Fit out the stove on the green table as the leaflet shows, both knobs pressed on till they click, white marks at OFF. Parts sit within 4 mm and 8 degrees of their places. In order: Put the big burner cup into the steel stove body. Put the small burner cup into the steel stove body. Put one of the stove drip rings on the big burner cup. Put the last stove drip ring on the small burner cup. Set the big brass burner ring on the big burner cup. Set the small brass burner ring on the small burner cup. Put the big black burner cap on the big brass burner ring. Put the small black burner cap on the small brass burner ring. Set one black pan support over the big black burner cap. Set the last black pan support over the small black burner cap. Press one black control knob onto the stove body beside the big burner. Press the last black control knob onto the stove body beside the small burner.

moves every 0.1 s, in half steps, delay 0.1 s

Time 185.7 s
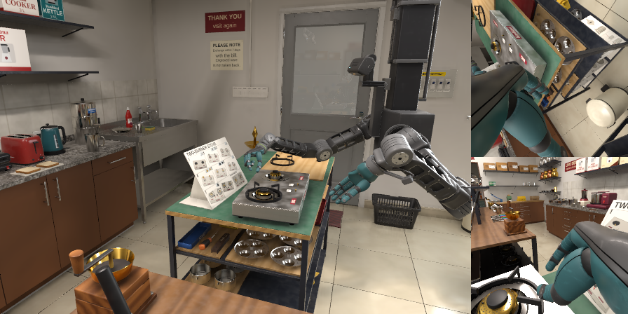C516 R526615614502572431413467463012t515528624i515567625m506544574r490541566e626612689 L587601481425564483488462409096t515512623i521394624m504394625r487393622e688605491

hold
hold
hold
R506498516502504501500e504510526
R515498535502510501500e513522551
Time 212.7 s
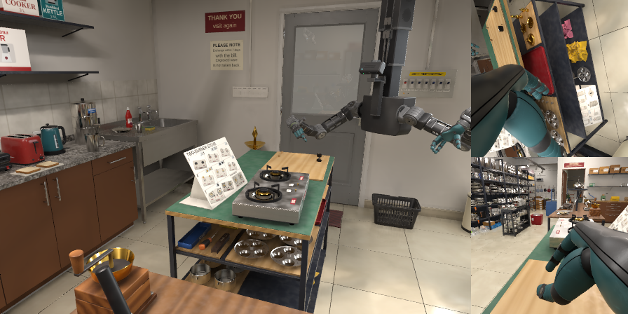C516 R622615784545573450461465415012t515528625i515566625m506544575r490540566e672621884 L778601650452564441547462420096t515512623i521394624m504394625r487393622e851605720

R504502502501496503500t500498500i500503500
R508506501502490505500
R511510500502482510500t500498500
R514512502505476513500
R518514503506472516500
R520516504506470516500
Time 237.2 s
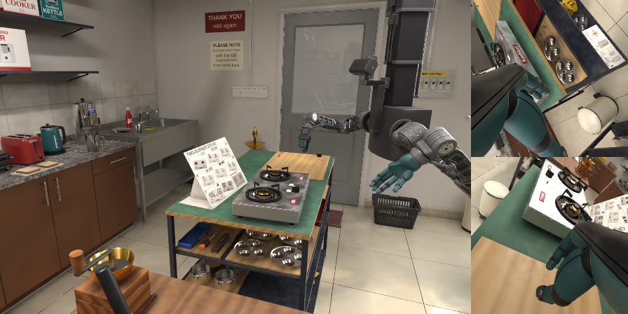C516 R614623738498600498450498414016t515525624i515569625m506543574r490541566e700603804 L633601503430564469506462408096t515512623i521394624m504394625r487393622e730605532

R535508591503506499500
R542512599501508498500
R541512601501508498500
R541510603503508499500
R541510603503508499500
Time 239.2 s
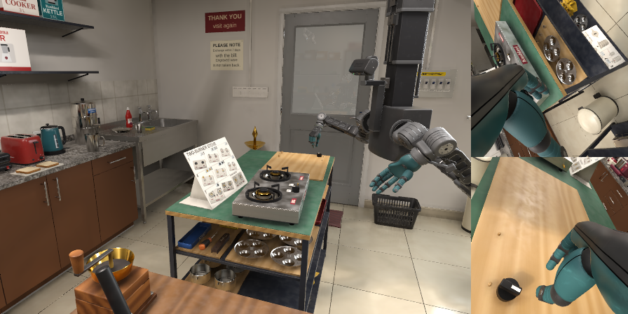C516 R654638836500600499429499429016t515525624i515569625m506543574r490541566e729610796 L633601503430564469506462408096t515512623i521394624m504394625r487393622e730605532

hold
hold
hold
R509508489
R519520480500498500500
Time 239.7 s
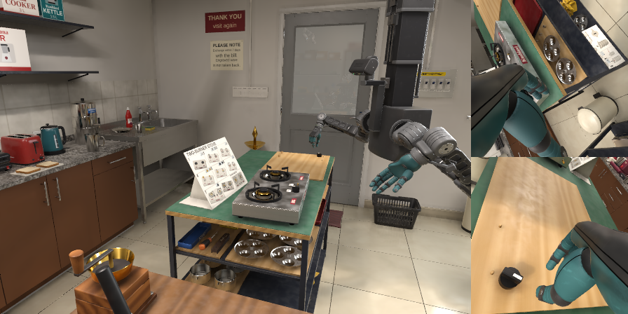C516 R655639839500600500429500430016t515525624i515569625m506543574r490541566e728609796 L633601503430564469506462408096t515512623i521394624m504394625r487393622e730605532

R530532471
R531536468
R526534476497498501500
R514530487
R506526496500500500500
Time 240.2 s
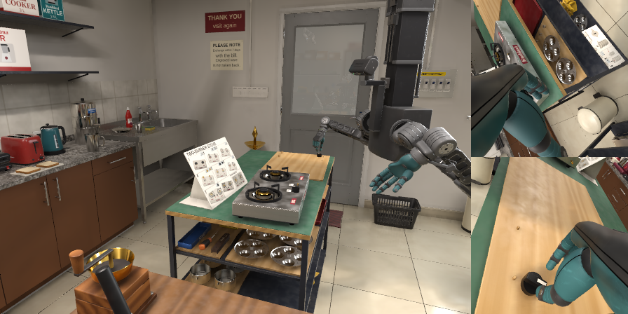C516 R661647833500600500430500429016t515525624i515569625m506543574r490541566e735615790 L633601503430564469506461408096t515512623i521394624m504394625r487393622e730605532

R501524498
R501514498
hold
R500500500
hold
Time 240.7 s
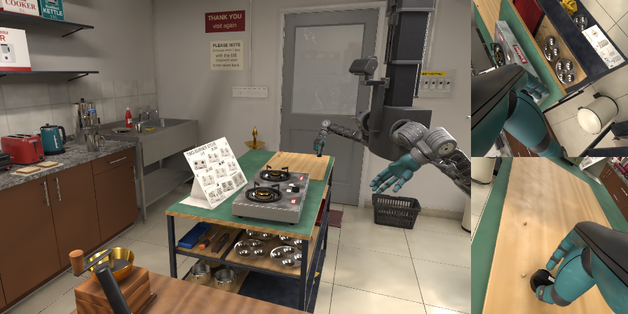C516 R662651832500600500430500429016t515525624i515569625m506543574r490541566e736616788 L633601503430564469506462408096t515512623i521394624m504394625r487393622e730605532

Rt500505500i500495500
hold
Rt500505500i500495500
Rt499504500i500495500
Rt499504500i500495500
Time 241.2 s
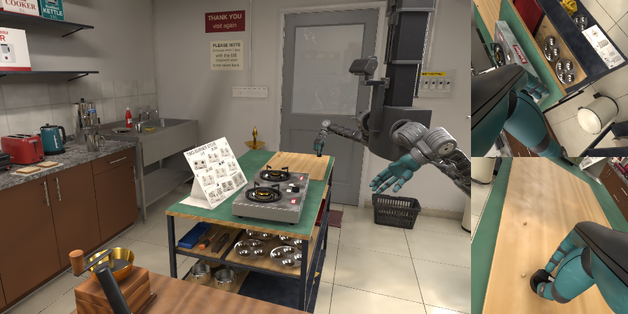C516 R662651832500600500430500429008t515530624i515564626m506543574r490541566e736616788 L633601503430564469506462408096t515512623i521394624m504394625r487393622e730605532

Rt500504500i501495500
Rt500505500i501494500
Rt500505500i500495500
Rt500503499i500496499
Rt501509497i501491496m500500498r500500498
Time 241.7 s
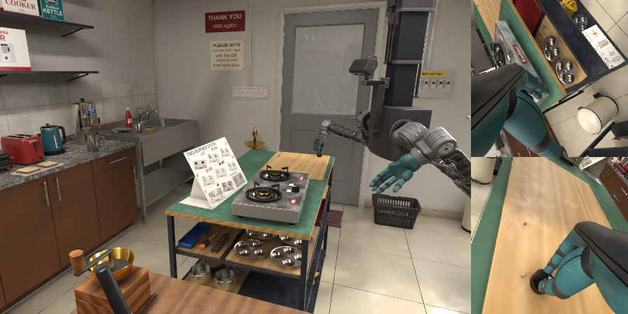C516 R662651832500600500430500429001t515535625i516558626m506543574r490541566e736616788 L633601503430564469506462408096t515512623i521394624m504394625r487393622e730605532

Rt502515494i503485493m500500497r500500497
Rt502517493i503484493m500500497
Rt502517494i503484494m500500497r500500497
Rm500500497r500500497
R500498500m500500497
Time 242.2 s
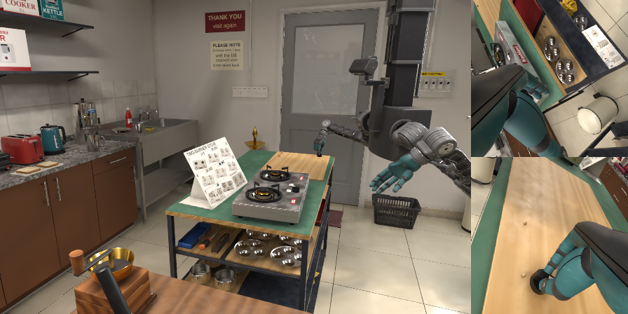C516 R662651832500600500430500429000t515536624i516557625m506543570r490541562e736616788 L633601503430564469506462408096t515512623i521394624m504394625r487393622e730605532

R500488500m500500497r500500497
R500476500
R499466502i502483493m500500497r500501497
R499460502e500486509
R500464500m500500497r500501498e500486509
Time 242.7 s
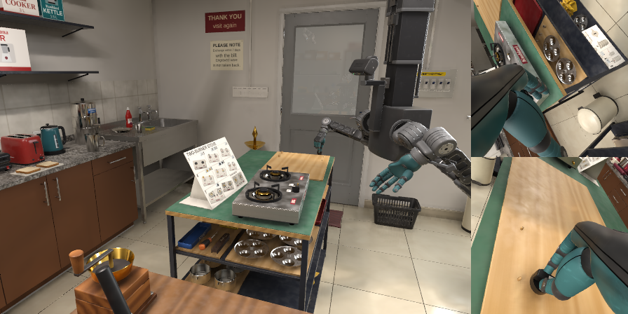C516 R662646832500600500430500429000t515536624i516557625m506544566r490541558e736615789 L633601503430564469506462408096t515512623i521394624m504394625r487393622e730605532

R500474500e499490506
R500486500
Rm500501499r500501499
hold
hold
R500496500 L500496500
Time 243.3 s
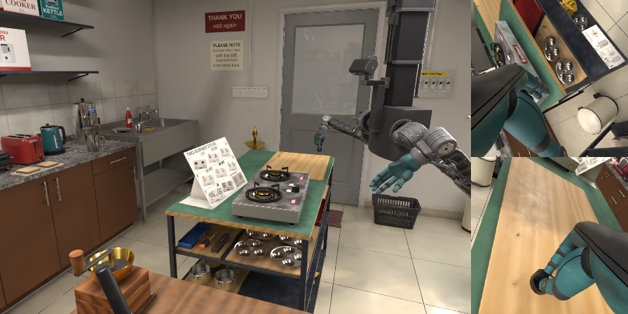C516 R662641832500600500430500429000t515536624i516557625m507545563r490543556e736613790 L633601503430564469506462408096t515512623i521394624m504394625r487393622e730605532

R500484500e500484500 L500484500e500486500
R500468500e500468500 L500468500e500468500
R500456500e500456500 L500456500e500456500
R500448500e499454502 L500448500e499452497
R500448500e499454502 L500448500e497452497
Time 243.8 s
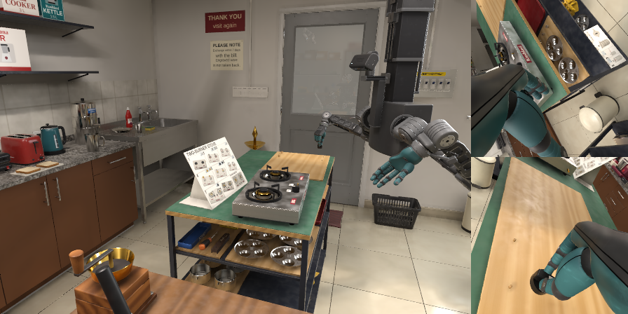C516 R662634832500600500430500429000t515536624i516557625m507545563r490543556e736608790 L633593503430564469506462408096t515512623i521394624m504394625r487393622e729599532

R500452500e499456502 L500454500e499454497
R500458500e500458500 L500460500e500458500
R500458500e500458500 L500458500e500458500
R500460500e500458500 L500460500e500460500
R500462500e500460500 L500462500e502460501
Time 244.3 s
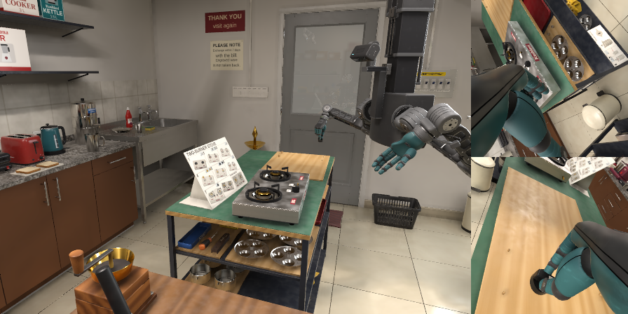C516 R662621832500600500430500429000t515536624i516557625m507545563r490543556e736596791 L633581503430564469506461408096t515512623i521394624m504394625r487393622e729587532

R500472500e501462498 L500472500e503466503
R500486500e501476498 L500486500e503480503
hold
hold
hold
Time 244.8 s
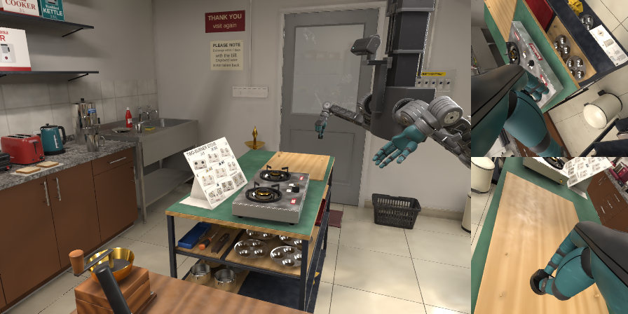C516 R662617832500600500430500429000t515536624i516557625m507545563r490543556e736588790 L633577503430564469506462408096t515512623i521394624m504394625r487393622e730580532

hold
hold
Re493510497
Re485520494
hold
hold
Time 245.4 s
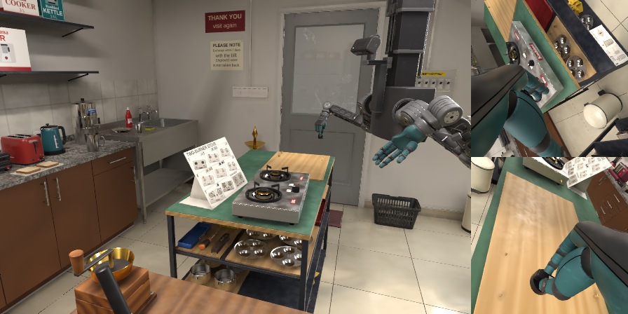C516 R662616832500600500430500429000t515536624i516557625m507545563r490543556e735591790 L633576503430564469506462408096t515512623i521394624m504394625r487393622e730580532

hold
hold
hold
R492498483500498500500e509494500
R485494465e518486499
R476492444500496500500e518494493
